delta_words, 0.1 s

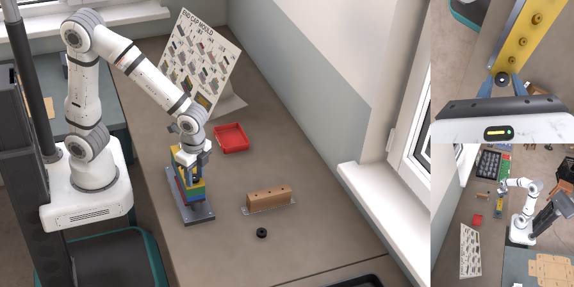R -66 1122 1162, 0 100 0, 63 0 78, 41. Base. Camera 2015, 0 65 76, 100 0 0

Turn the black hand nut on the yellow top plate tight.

R tipaway 0 close 40 B500500500
